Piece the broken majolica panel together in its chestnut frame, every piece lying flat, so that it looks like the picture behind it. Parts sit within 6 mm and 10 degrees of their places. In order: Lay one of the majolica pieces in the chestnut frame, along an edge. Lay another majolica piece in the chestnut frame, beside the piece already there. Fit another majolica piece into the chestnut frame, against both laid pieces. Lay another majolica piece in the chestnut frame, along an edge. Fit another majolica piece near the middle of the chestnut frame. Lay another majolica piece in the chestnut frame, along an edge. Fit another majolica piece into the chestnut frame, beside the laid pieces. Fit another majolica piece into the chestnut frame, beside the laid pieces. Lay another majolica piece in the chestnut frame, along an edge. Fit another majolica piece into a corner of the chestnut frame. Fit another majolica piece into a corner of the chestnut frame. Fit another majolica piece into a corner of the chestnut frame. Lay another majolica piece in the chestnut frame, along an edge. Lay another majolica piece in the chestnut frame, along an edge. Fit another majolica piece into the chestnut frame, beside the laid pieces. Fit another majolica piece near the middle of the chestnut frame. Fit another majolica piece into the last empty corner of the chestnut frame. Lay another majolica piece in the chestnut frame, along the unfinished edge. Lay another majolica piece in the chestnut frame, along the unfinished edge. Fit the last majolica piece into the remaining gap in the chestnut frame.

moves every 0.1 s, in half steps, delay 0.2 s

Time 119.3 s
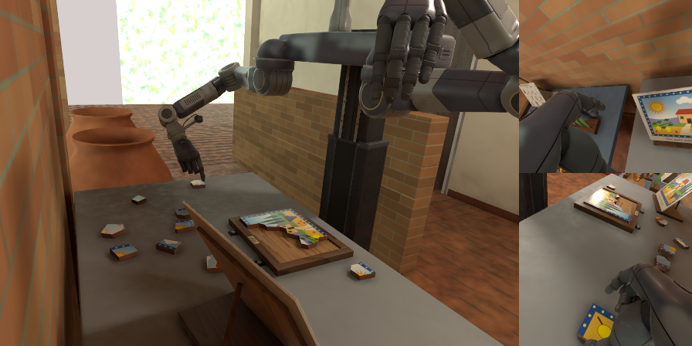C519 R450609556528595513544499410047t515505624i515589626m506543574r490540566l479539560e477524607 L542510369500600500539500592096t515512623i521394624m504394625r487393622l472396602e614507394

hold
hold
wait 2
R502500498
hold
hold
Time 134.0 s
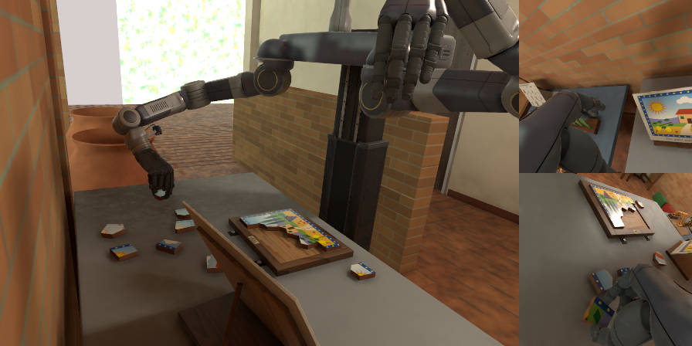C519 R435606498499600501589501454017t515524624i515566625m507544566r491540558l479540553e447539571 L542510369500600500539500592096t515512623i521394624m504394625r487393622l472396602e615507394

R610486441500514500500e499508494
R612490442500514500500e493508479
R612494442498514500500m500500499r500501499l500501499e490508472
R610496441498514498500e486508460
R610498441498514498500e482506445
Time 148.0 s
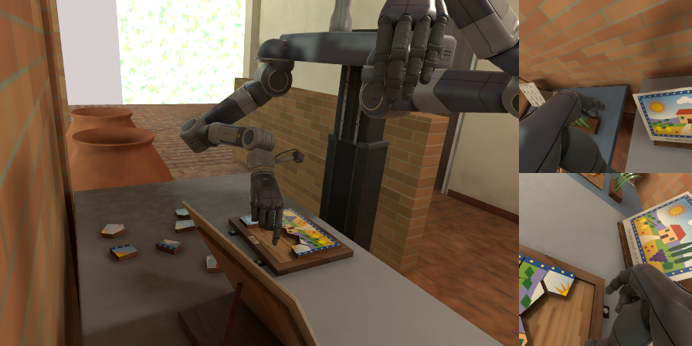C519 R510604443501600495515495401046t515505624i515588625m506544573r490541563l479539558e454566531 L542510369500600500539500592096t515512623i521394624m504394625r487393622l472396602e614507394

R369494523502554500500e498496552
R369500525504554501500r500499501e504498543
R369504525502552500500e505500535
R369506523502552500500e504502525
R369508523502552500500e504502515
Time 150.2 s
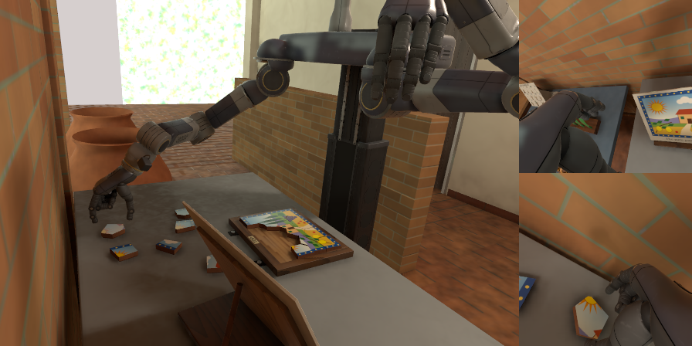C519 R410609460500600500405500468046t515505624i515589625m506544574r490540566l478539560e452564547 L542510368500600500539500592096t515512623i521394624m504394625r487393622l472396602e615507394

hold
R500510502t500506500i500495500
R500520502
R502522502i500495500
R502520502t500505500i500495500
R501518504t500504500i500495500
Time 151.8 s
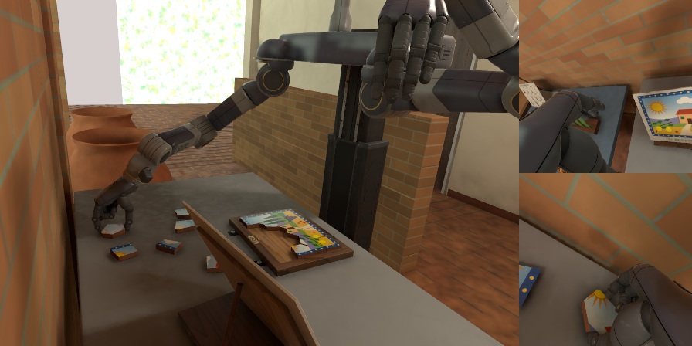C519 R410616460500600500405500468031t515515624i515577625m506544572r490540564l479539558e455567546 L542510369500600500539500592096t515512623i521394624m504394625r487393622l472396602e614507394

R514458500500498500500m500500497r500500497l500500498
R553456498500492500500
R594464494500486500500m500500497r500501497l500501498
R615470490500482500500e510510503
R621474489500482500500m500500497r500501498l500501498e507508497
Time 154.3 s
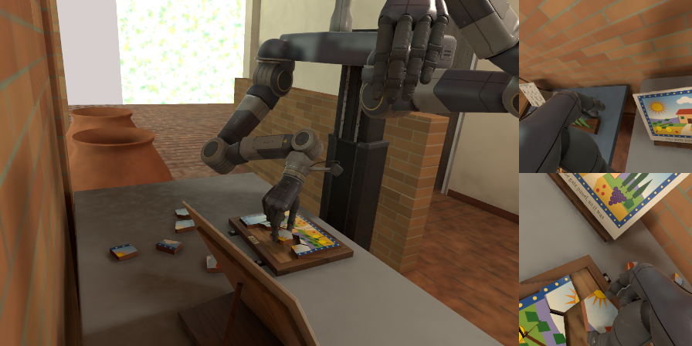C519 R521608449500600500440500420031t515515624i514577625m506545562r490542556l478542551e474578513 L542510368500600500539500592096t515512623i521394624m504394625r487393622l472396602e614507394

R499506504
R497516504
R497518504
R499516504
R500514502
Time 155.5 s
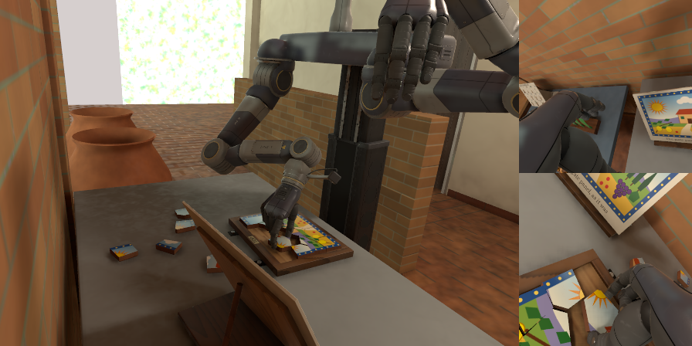C519 R521613449500600500440500420031t515515624i515577625m506545562r490542556l478542551e474579516 L542510368500600500539500592096t515512623i521394624m504394625r487393622l472396602e614507394

R497496504511500494500t500497500i500503500
R495492503516500488500t500497500i500503500
R491490507518500485500
R488492510518500485500t500499500i500502500m500499505r500500503l501498502e490492497
R490494511511500492500m500499506r500499504l501498505e490494499
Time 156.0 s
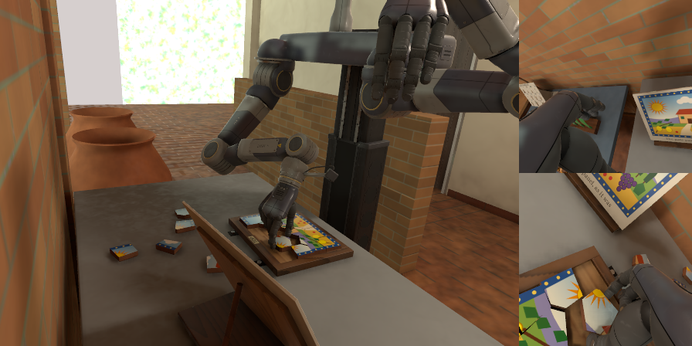C519 R520612450507599509440512421037t515511624i514581626m506545562r490542556l478542551e474579515 L542510368500600500539500592096t515512623i521394624m504394625r487393622l472396602e614507394

R495496509504500499500m500500506r500498507l500499504
R507498509m500500506r500500504l500499503
R515500508m500500506r500500504l500500502
R519500511t500501500r500500502
R521498511r500500502l501500502
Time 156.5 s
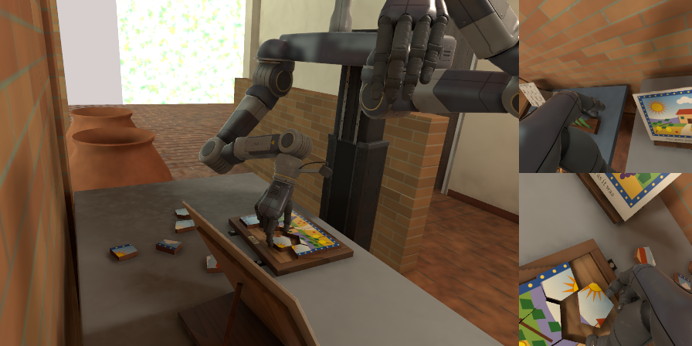C519 R520611452512598517441521422038t515511624i514583626m506544570r490541562l478540556e473579515 L542510368500600500539500592096t515512623i521394624m504394625r487393622l472396602e614507394

R519498511r500500502
R517500509l500500502
R513500508r500499501l500500502
R511500508
hold
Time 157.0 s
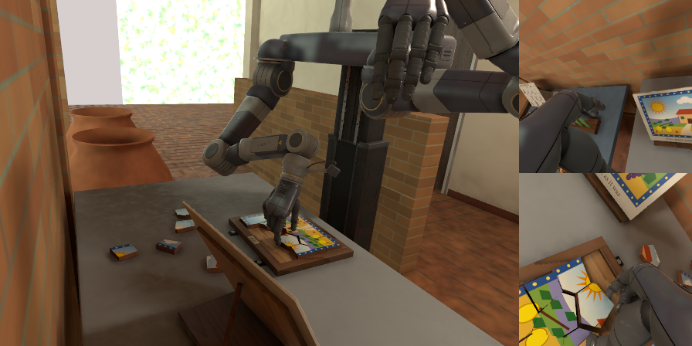C519 R525611454512598517441521422037t515511624i514583626m506544574r490541565l478539559e476580514 L542510368500600500539500592096t515512623i521394624m504394625r487393622l472396602e614507394

hold
Ri501499500
hold
R500498502t500495500i501504500
R500492502t500494500i500507500
R496486499
R489472494498504498500i500503500
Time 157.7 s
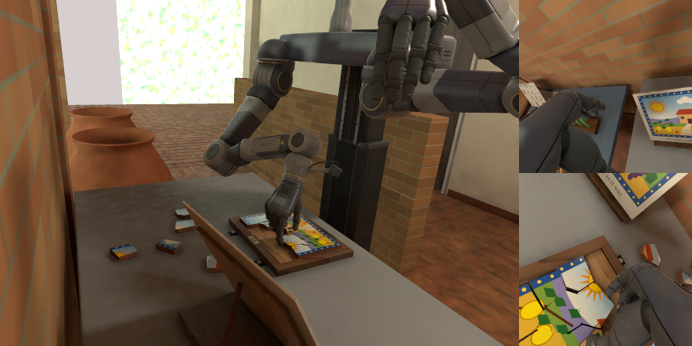C519 R525611455512598517441521422040t515510624i515584626m506544574r490540566l478539560e476580514 L542510368500600500539500592096t515512623i521394624m504394625r487393622l472396602e614507394

R473462488494512497500
R440468469484528498500i500499500e480490511
R407480448476542497500e476494527
R392494440472548496500e483502534
R390508437472550498500e491508531
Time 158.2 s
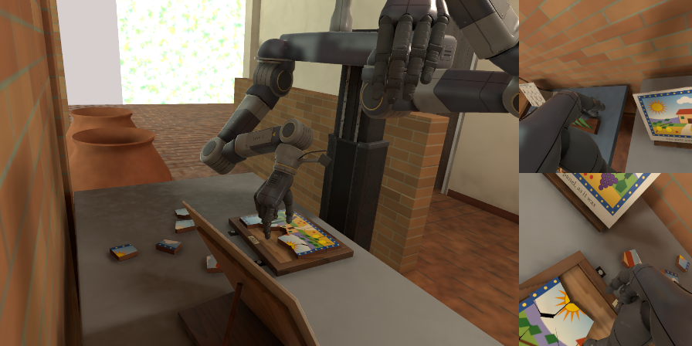C519 R513603447517599503427515433046t515505624i515588626m506544574r490540566l478539560e473578515 L543510368500600500539500592096t515512623i521394624m504394625r487393622l472396602e614507394

R394518440471548502500e499508522
R403522443473544504500e500506514
R427520457479532505500
R453514473485520504500
R477506489493510503500
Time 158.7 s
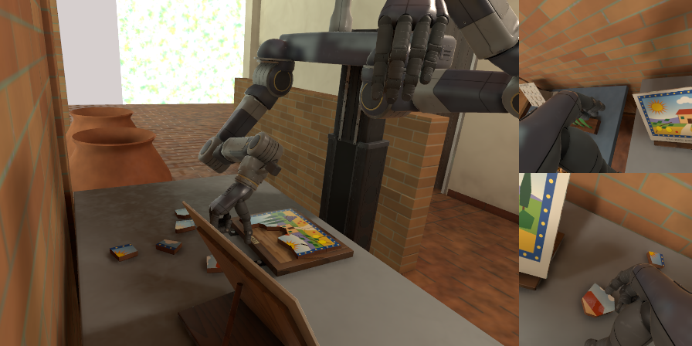C519 R486608430511596474406502466046t515505624i515588626m506544574r490540566l478539560e472579520 L542510368500600500539500592096t515512623i521394624m504394625r487393622l472396602e614507394

R494502499498504502500
hold
hold
R502508502t500504500i500497500
R502518502i500496500
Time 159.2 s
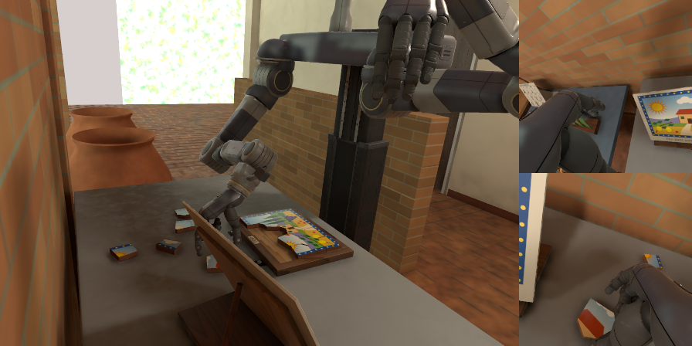C519 R482609428509595471404500471046t515505624i515588626m506544574r490540566l478539560e472580520 L543510368500600500539500592096t515512623i521394624m504394625r487393622l472396602e614507394

R501522504t500504500i500496500
R499520504t500504500i500496500
R500516502t500504500i500496500
R502514502i500496500
R501512504t500503500i500495500
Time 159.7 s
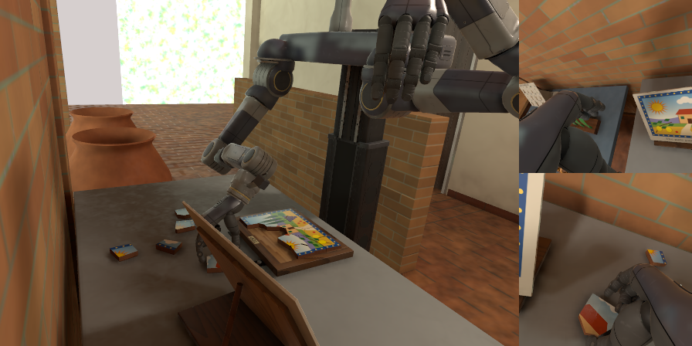C519 R483614428509595471404500470037t515511624i515582626m506544574r490540566l478539560e474581522 L542510368500600500539500592096t515512623i521394624m504394625r487393622l472396602e614507394

R499508504t500503500i500495500
R500504502t500504500i500495500
Rt500504500i500500499
Ri500495500
Rt501509499i501490499m500500497r500500498l501500498
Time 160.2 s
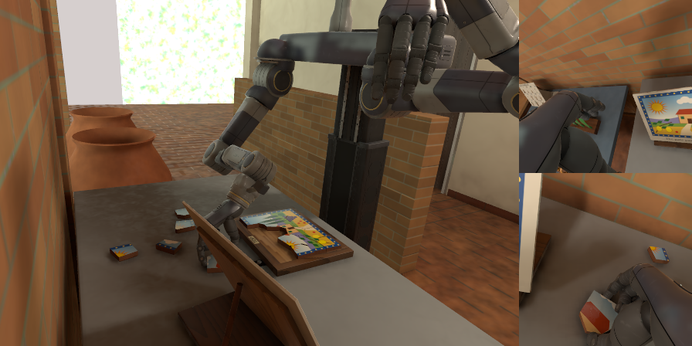C519 R483616428509595471404500470032t515514625i515579625m506544574r490540566l478539560e474582523 L542510368500600500539500592096t515512623i521394624m504394625r487393622l472396602e614507394

Rt501513498i501484498r500500497
R500496502t501513498m500500497l501500497e493494495
R502474502t501515498i502484497m500500497r500500497l501500497e489490490
R507450507498498500500m500500497r500500497e489490490
R531446535500484500500m500500497l500500498e493500517
R559452565500468500500t501516498m500500497r500500497l500500498e499512546
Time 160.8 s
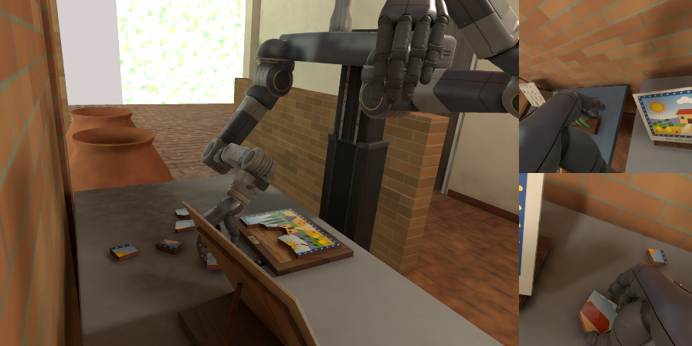C519 R483612428509595471405500470030t515515624i515576625m506544570r490540562l479539556e473581522 L542510368500600500539500592096t515512623i521394624m504394625r487393622l472396602e614507394

R579472584500458500500e506520570
R586490591500454500500m500500497r500501497l500501498e508516582
R586504589500456500500e496502580
R581514583500458500500e476484565
R561518564502466498500m500501498r500501499l500501498
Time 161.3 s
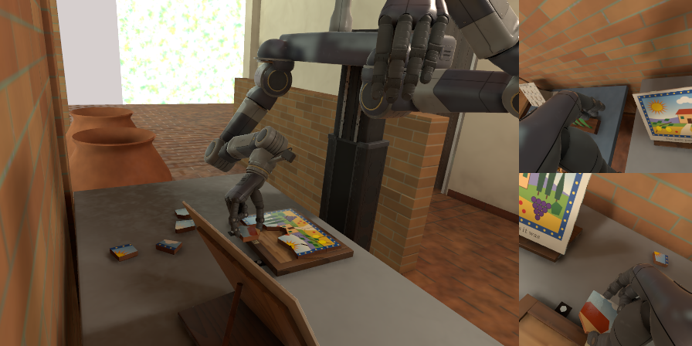C519 R501604447518595474420499441030t515515624i515576625m506544565r490540558l479540553e474584536 L543510369500600500539500592096t515512623i521394624m504394625r487393622l472396602e614507394

R540514544502478498500
R521508523
R507502509r500501499l500501499
hold
R502500502500498500500
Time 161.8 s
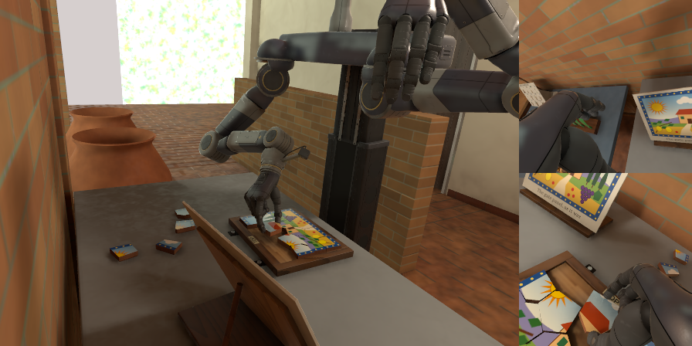C519 R514608459523595479434500425031t515515624i515576625m506545563r490542557l478541551e468580546 L542510368500600500539500592096t515512623i521394624m504394625r487393622l472396602e614507394

hold
hold
R497506504
R497514504498500502500
R499516504495500503500
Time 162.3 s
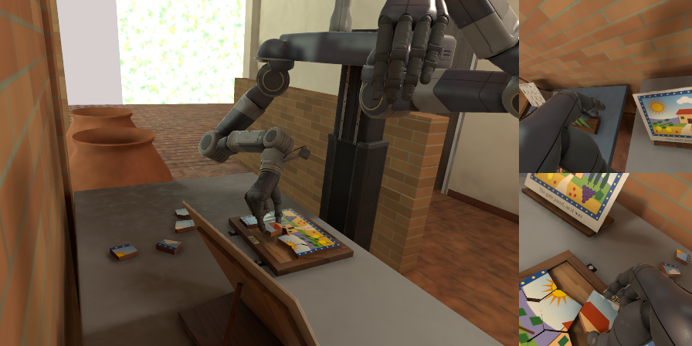C519 R514608459523595480435500424031t515515624i515576625m506545563r490542556l478542551e468580547 L542510368500600500539500592096t515512623i521394624m504394625r487393622l472396602e614507394

R501516504495500503500
R501514504495500503500
R499510504
R500504502
hold
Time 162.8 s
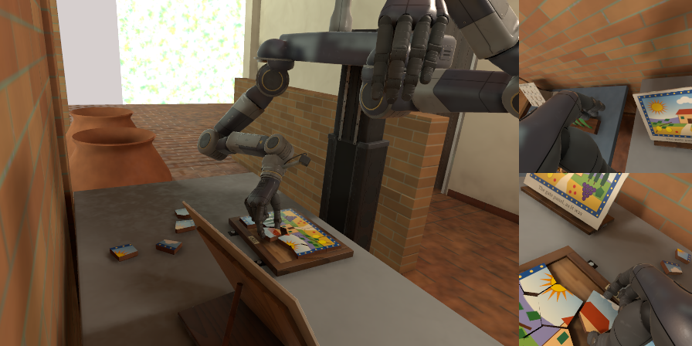C519 R513612460521595477435495424031t515515624i515576625m506545563r490542556l478542551e466578548 L542510368500600500539500592096t515512623i521394624m504394625r487393622l472396602e614507394

hold
hold
R501500504498500500500t501508499i500492499
Rt500499500i500499500
R500498502500502498500t500498500i500501500
R498498500504502499500t500497500i501503500
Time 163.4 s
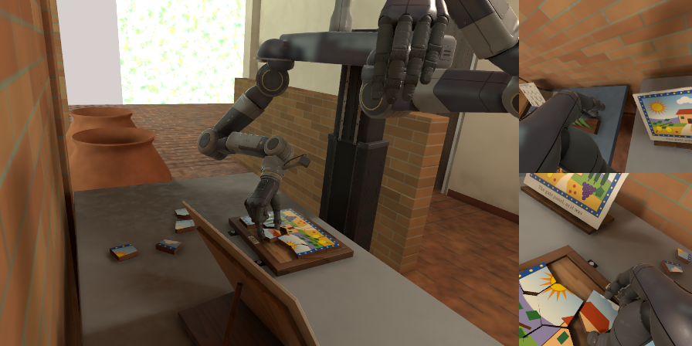C519 R513613460521595476435495424031t515515624i515577625m506545563r490542556l478542551e466578548 L542510368500600500539500592096t515512623i521394624m504394625r487393622l472396602e614507394

R498496502509500495500t500497500i500504500
R498492502514500488500i500503500
R496490501516500484500t500499500i500502500m500499504r500499502l500499501
R495490503516500484500t500501500i500501500m500498507r500498506l501498505
R503494508511500492500m500498508l500498504
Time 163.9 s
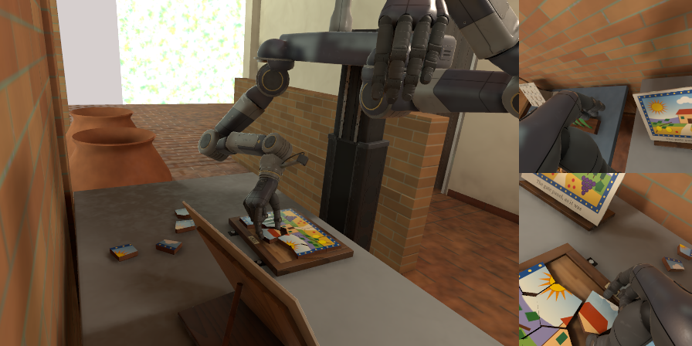C519 R513612460527595484434506425038t515510624i515581625m506545563r490542556l478542551e468580547 L542510368500600500539500592096t515512623i521394624m504394625r487393622l472396602e614507394

R510498512m500500506l501498506
R514498514m500501504r500500502
R516498514r500500502l501499504
R516500514r500500502
R514500512m500500501r500500502l500500501
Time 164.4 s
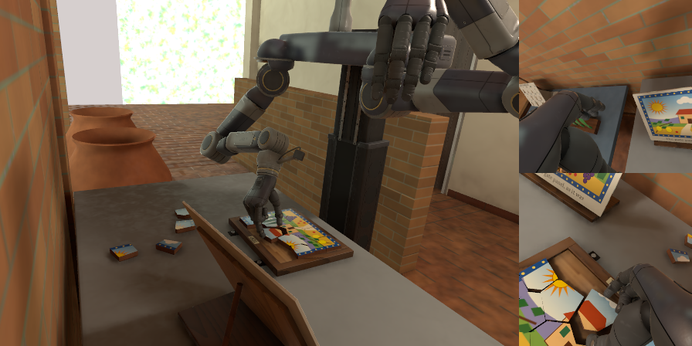C519 R515611462532594490435514426036t515512624i515582625m506544572r490540563l479539557e469581547 L542510368500600500539500592096t515512623i521394624m504394625r487393622l472396602e614507394

R509500509r500500502
R507500509
R505500507
hold
hold
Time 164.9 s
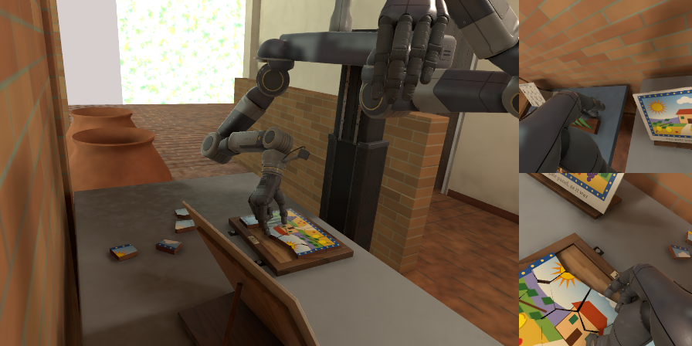C519 R518611464532594490435514426037t515512624i515582625m506544574r490540565l479539559e470581547 L542510368500600500539500592096t515512623i521394624m504394625r487393622l472396602e614507394

hold
R500494502t500494500i499506500
R496486501i499507500l500500501
R484476502500504502500
R465468505501508504500i500502500
R430472512504518511500i500499500
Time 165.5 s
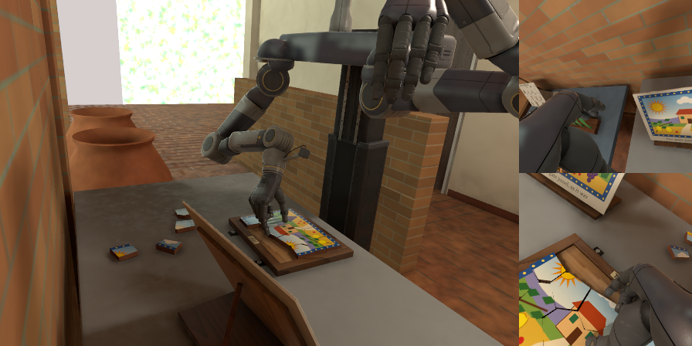C519 R518609464532594490435514426043t515508625i515587626m506544574r490540565l479539559e470581547 L542510368500600500539500592096t515512623i521394624m504394625r487393622l472396602e614507394

R399480516506528515500m500500501e479484517
R382490517508534517500e479480521
R376496516510536518500e483482522
R376504516512534518500e485486518
R378512517512534516500e486488512
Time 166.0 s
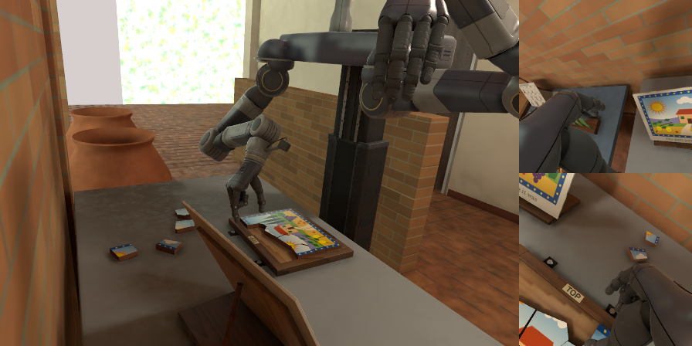C519 R496603467520597489420510441045t515505624i514588625m506544574r490540566l478539560e467578550 L542510368500600500539500592096t515512623i521394624m504394625r487393622l472396602e614507394

R383518515512534516500e487488506
R393520515512532514500
R418516510511524510500
R447510506507516507500
R475504504
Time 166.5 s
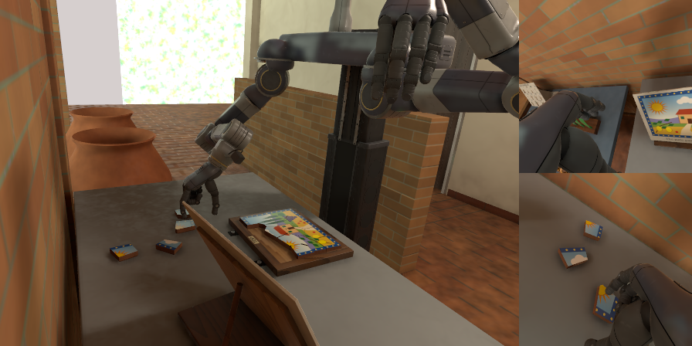C519 R460608471503600498404502472045t515505624i514588625m506544575r490540566l478539560e463575553 L542510368500600500539500592096t515512623i521394624m504394625r487393622l472396602e614507394

hold
hold
hold
R502510502t500504500i500496500
R502520502
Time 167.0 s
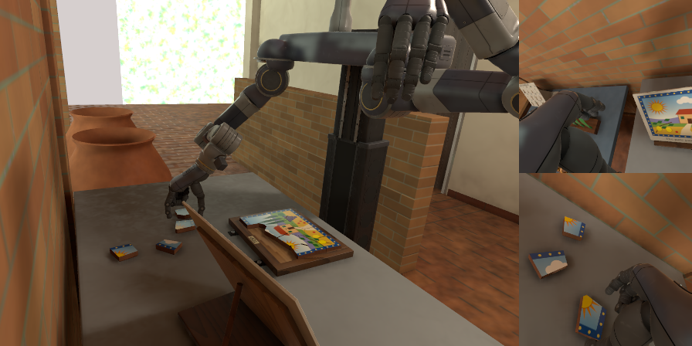C519 R455609472500600500403500477045t515505624i514588625m506544575r490540566l478539560e463574553 L543510368500600500539500592096t515512623i521394624m504394625r487393622l472396602e614507394

R502522502t500504500i500496500
R502520502t500504500i500495500
R500518502t500504500
R500514502i500495500e500498502
R502512502t500503500i500495500e498498502
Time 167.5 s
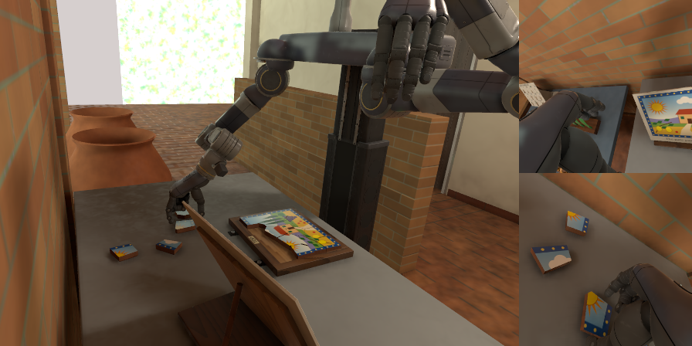C519 R455613472500600500403500477039t515510624i515583625m506544575r490540566l478539560e464576554 L542510368500600500539500592096t515512623i521394624m504394625r487393622l472396602e614507394

R502508502t500503500i500495500
R502504502t500504500i500494500
Rt500499500i500499500
Rt501505499i501494499m500500499l501500499
Rt501510499i502488498m500500497r500500497l501500497
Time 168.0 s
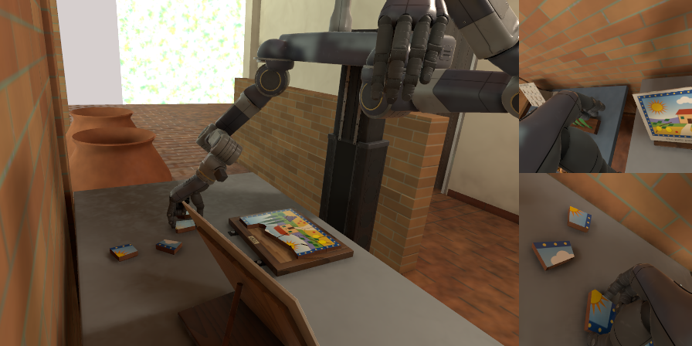C519 R455616472500600500403500477032t515513624i514577626m506544575r490540566l478539560e464576554 L542510368500600500539500592096t515512623i521394624m504394625r487393622l472396602e614507394

Rt501515498i502485497
R500496502m500500497
R504476501500496502500t501516498i501485498m500500497r500500497l501500497
R510456497500486502500m500500497
R526460486500460500500m500500497r500500497
R542472474500434500500m500500497r500500497l500500498e467462515
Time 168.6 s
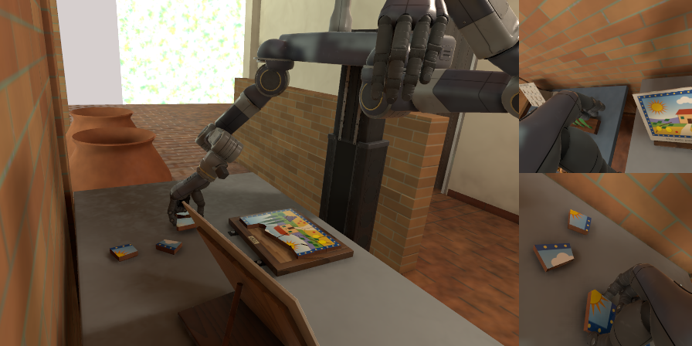C519 R456613471500600500403500474030t515514624i515575625m506544570r491540562l479539556e464575554 L542510368500600500539500592096t515512623i521394624m504394625r487393622l472396602e614507394

R551480469500422500500e463454519
R553482469500418500500m500500497r499501497l500501498e463450517
R555482470500418498500e460448508
R555482468498418498500m500500497l500501499e460444498
R555484468498416498500e457438488
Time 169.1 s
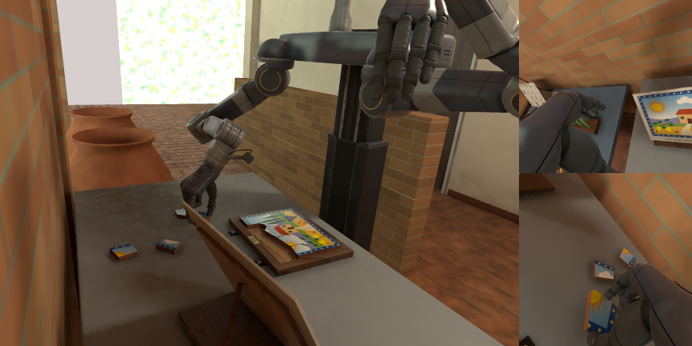C519 R468606464499600501439500421030t515515624i514575626m506544566r490540558l479539553e455565557 L542510369500600500539500592096t515512623i521394624m504394625r487393622l472396602e614507394

R555488468498416500500e457432474
R555492468498418500500m500501499r500502499l500501499
R555496468498416498500
R554498465500416498500
R554498465498418498500
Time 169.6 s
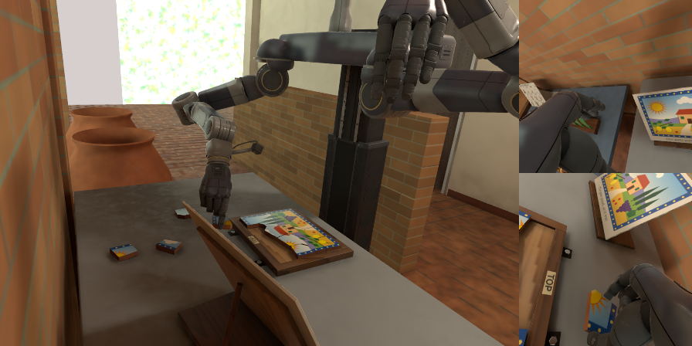C519 R483603455499600501513501401030t515515624i514575626m506544563r490542557l478541552e444548551 L542510369500600500539500592096t515512623i521394624m504394625r487393622l472396602e614507394

R554500465498418498500
R554502465498418498500
R555506468498416498500
R557506468498416500500
R555508468500418500500e542512391
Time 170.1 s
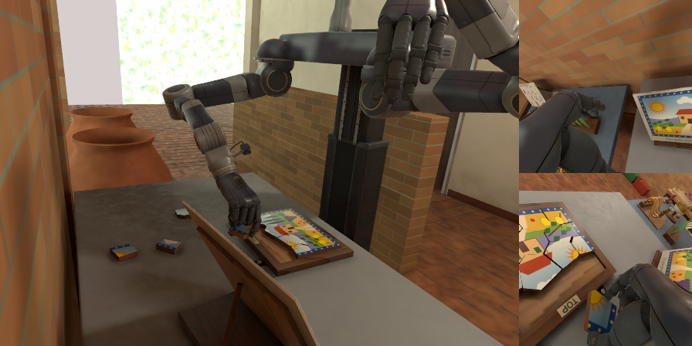C519 R499604444500600500584500446031t515515624i514575626m506545563r490542556l478541551e443542524 L542510368500600500539500592096t515512623i521394624m504394625r487393622l472396602e615507394

R555508470500418500500e553504386
R551508471498422500500e562502392
R546508472498430500500e567496403
R537506479498444500500e560492424
R526504488500460500500
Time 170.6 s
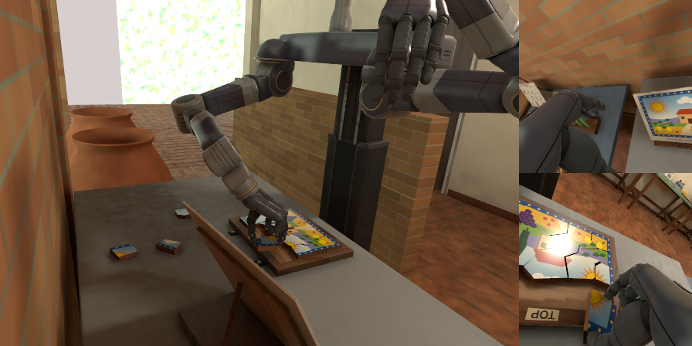C519 R513607436500600500599500512031t515515624i514575626m506545563r490542556l478541551e454544500 L543510368500600500539500592096t515512623i521394624m504394625r487393622l472396602e615507394

R513502496500480500500
hold
hold
hold
hold
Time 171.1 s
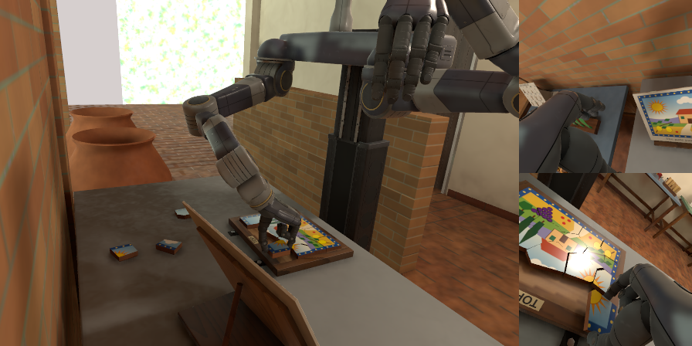C519 R517608433500600500593500536031t515515624i514575626m506545563r490542556l478541551e464543488 L542510368500600500539500592096t515512623i521394624m504394625r487393622l472396602e614507394

hold
R503506505495498507500
R507512507492498515500
R507514507491498517500t500515498r500501499l500501500
R505514507492498515500
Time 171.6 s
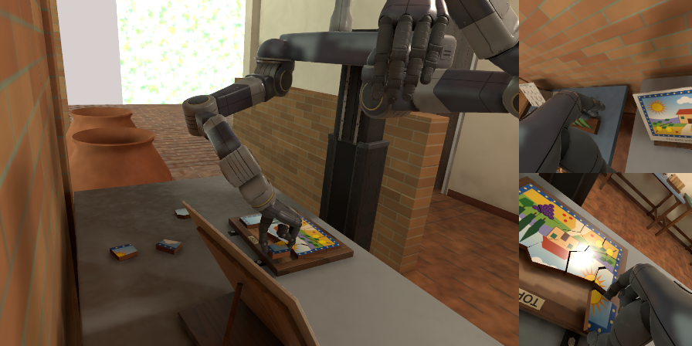C519 R518609433495600497593506536031t515515624i514575626m506545563r490542556l478541551e464543488 L542510368500600500539500592096t515512623i521394624m504394625r487393622l472396602e614507394

R503510505492500513500
R501506504495500509500
R499502504
hold
R500500502
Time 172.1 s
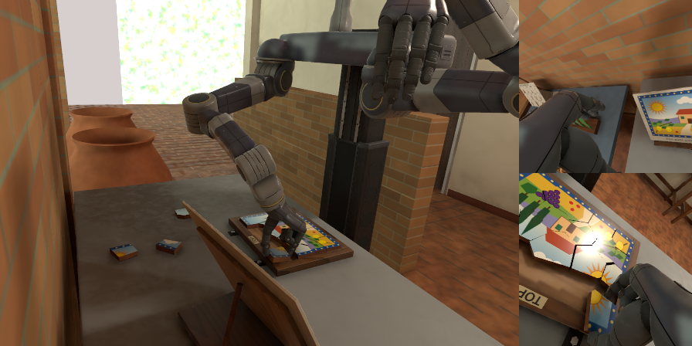C519 R518612434485599492592517537031t514515624i514575626m506545563r490543556l478542551e464542488 L542510368500600500539500592096t515512623i521394624m504394625r487393622l472396602e614507394

hold
Rt501511499i502489498
R500500502500500502500t500504500i501496500
R500500502502500502500t500499500i500501500
R496500501502500498500t500498500i500502500
R492498501501500492500t500497500i500503500
R492494499505500482500t500496500i500503500
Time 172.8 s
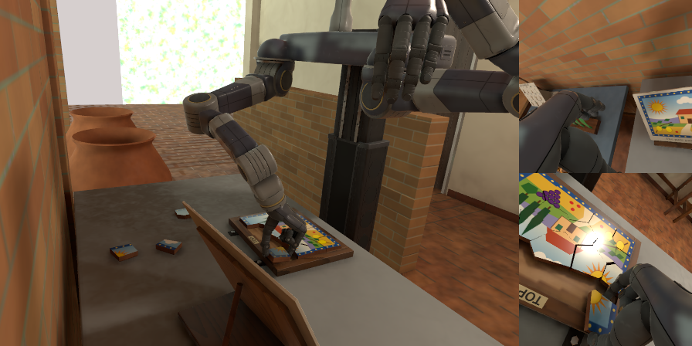C519 R518612433485599493591517537033t514513624i514578626m506545563r490543556l478542551e464541488 L543510368500600500539500592096t515512623i521394624m504394625r487393622l472396602e614507394

R494492499510500471500t500497500e503516505
R494492499513500466500t500499500
R494490499513500466500t500501500i500502500m500499503r500499502l500499501
R505494505509500477500m500499507r500496503l501498505
R515498508i500501500m500498507r500499505l500499503
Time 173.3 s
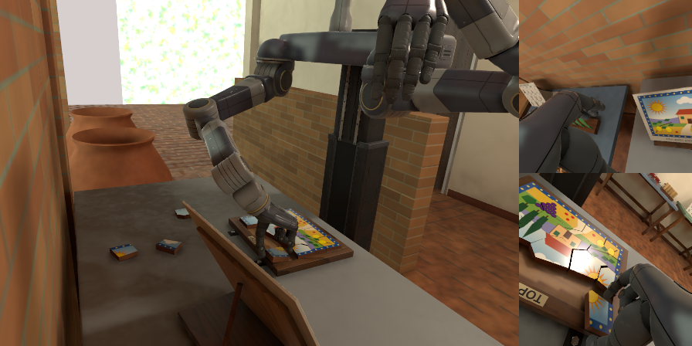C519 R517610433511599502592489537037t514510624i515581626m506545563r490543556l478542551e465547489 L542510368500600500539500592096t515512623i521394624m504394625r487393622l472396602e614507394

R519500509t501501500m500499507r500499504l501498506
R519500509m500500504r500500503
R517502509
R515502508t500501500r500500502
R511500508r500500502
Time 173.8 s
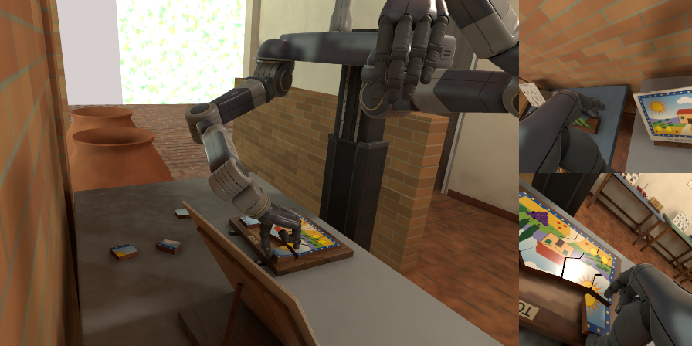C519 R521610434514599504592486537036t515511624i515582626m506543572r490540562l479539558e466548489 L543510368500600500539500592096t515512623i521394624m504394625r487393622l472396602e614507394

R507500505r500500502
R505500505r500500502
hold
hold
hold
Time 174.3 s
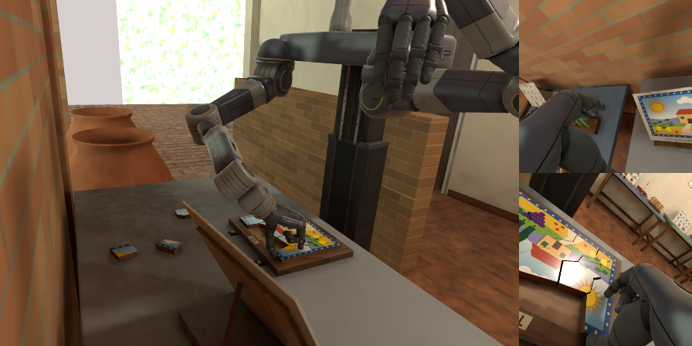C519 R523611435514599504592486537036t515511624i515582626m506543573r490540564l479539558e466549489 L542510368500600500539500592096t515512623i521394624m504394625r487393622l472396602e614507394

Rt500501500
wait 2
R499498504
hold
Rt500502500
Rt500501500
Rt500496500i500504500m500500501
R500494502r500500501l500500501
R495486503
R486476512500506500500m500500501e478486513
R472470524500516502500
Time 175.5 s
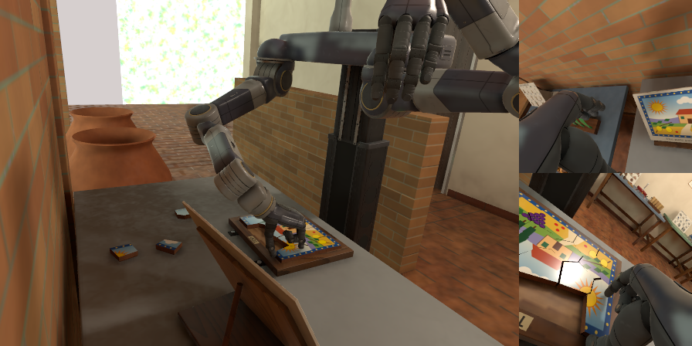C519 R523610435514599504592486537041t515509624i514585626m506543573r490540565l479539559e466549490 L542510368500600500539500592096t515512623i521394624m504394625r487393622l472396602e614507394

R442472548499530504500
R415478568497542504500e418500619
R402484579499548504500e423496640
R401486583501550506500e442496647
R401492583501552506500t500501500e462496650
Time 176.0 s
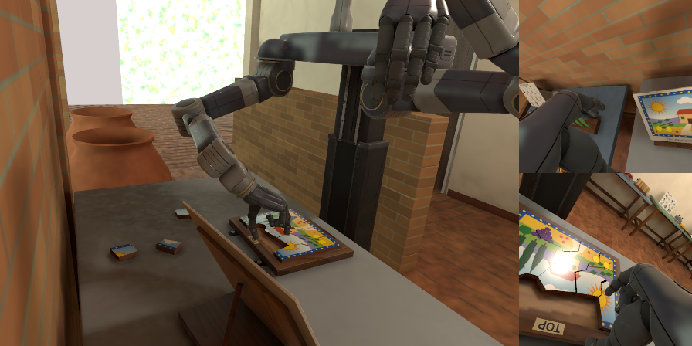C519 R511604444512599500598488516042t515508624i514586626m506543574r490540566l479539559e451547507 L542510368499600500539500592096t515512623i521394624m504394625r487393622l472396602e614507394

R399498580501552506500e480492649
R399504580503552505500e499494643
R399510580503550505500e515496636
R399516580503550505500e526496623
R401516581505550505500e534494612
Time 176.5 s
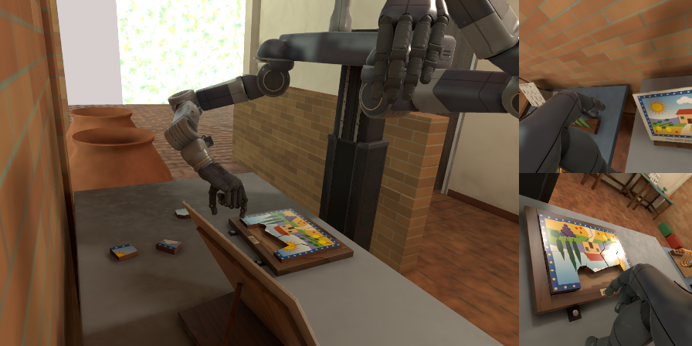C519 R483602466506600497594493467041t515508624i514586626m506543574r490540566l479539559e443546548 L543510368499600500539500592096t515512623i521394624m504394625r487393622l472396602e615507394

R406518577505548505500e539496595
R413518568503544505500e537494576
R434514553504534503500
R456510536504522503500
R479506517502512502500
